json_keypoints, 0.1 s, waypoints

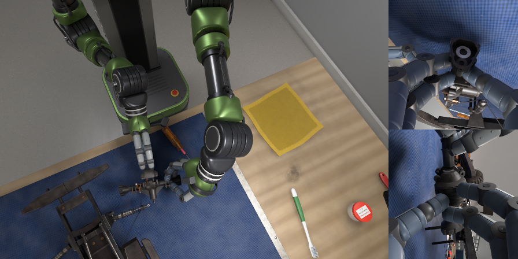R 682 -180 72, 98 -21 -8, 9 5 99, 0, tips 0 -13 142, 12 12 142, -12 -5 136. L 740 -132 72, -34 -47 -82, 94 -23 -25, 6, tips 0 18 143, 12 -8 144, -12 -3 145. Camera 847 -165 722, -30 21 -93, 44 90 6
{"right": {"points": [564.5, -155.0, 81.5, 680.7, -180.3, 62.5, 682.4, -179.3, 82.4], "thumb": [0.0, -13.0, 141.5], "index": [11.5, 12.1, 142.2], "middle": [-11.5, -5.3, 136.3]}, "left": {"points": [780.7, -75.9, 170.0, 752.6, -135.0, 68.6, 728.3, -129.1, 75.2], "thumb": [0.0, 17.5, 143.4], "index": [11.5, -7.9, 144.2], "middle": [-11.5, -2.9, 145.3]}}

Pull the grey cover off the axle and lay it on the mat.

{"right": {"points": [549.8, -150.2, 82.9, 665.3, -177.7, 62.4, 667.1, -177.6, 82.4], "thumb": [0.0, 14.8, 123.2], "index": [11.5, -8.4, 133.1], "middle": [-11.5, -7.7, 135.2]}, "left": {"points": [781.5, -75.5, 170.5, 750.6, -134.2, 70.0, 731.8, -129.6, 75.1], "thumb": [0.0, -14.9, 124.5], "index": [11.5, 22.0, 125.2], "middle": [-11.5, 21.3, 129.4]}}
